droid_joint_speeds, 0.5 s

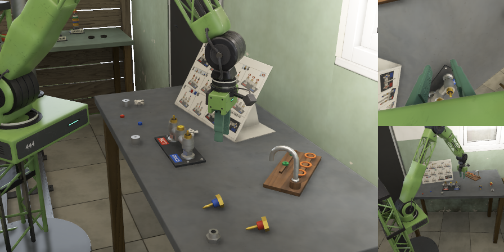R joints -6 33 113 0 34 1, 768 76 86, -1 0 -100, 9 -100 0, 42. Torso joints 563. Base. Camera 1212 -977 616, -42 81 -40, 89 46 0

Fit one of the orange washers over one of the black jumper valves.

[-0.01, 0.11, -0.20, -0.02, 0.09, 0.73, 0.60, 0.000, 0.000, 0.000, 0.000]
